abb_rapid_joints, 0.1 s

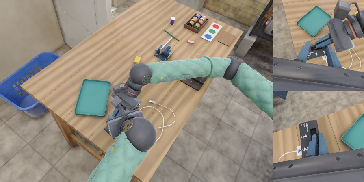R joints 71 34 -68 105 -84 66 -27, 749 58 887, -3 68 -74, 100 3 -1, 6. L joints 74 44 -64 130 52 -85 -125, 714 81 985, 66 -25 -71, -38 -93 -2, 42. Torso joints 524. Camera 473 313 1614, 34 -47 -82, -73 -68 8
T_ROB_R: MoveAbsJ [70.9,33.7,-68.2,104.9,-84.4,65.7,-27.1], vmax, fine, tool0;
T_ROB_R: g_MoveTo 5.6;
T_ROB_L: MoveAbsJ [74.1,44.5,-63.6,129.6,51.9,-84.8,-125.0], vmax, fine, tool0;
T_ROB_L: g_MoveTo 42.1;
Set_torso [524.3];

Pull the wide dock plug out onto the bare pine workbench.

T_ROB_R: MoveAbsJ [71.9,34.1,-68.5,103.7,-89.6,63.1,-19.1], vmax, fine, tool0;
T_ROB_R: g_MoveTo 0.0;
T_ROB_L: MoveAbsJ [73.1,42.3,-64.9,127.1,51.6,-84.5,-124.5], vmax, fine, tool0;
